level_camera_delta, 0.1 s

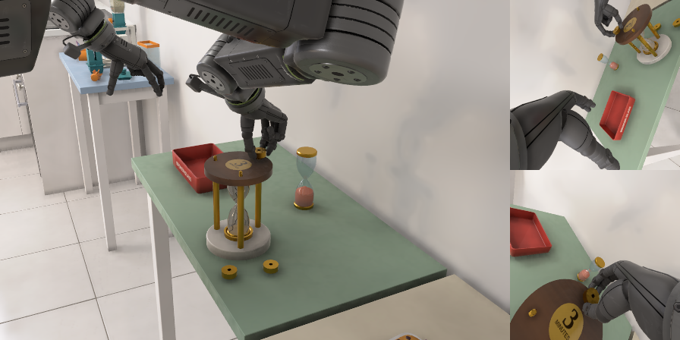R 11 358 844, 0 100 0, 63 0 77, 20, tips 13 24 104, 20 57 105, 5 56 104, -8 34 53, -17 33 48. L -244 304 1027, -3 95 31, -100 0 -9, 81, tips 13 11 103, 20 -89 104, 5 -89 105, -8 -34 56, -18 -32 50. Base. Camera 533, 0 42 91, 100 -1 0

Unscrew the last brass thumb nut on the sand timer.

R500500501500496500485t501515496i499493498m500493498r500500498l501500499 L500500500t500500500i500500500m500500500r500499499l500500500 B500500500
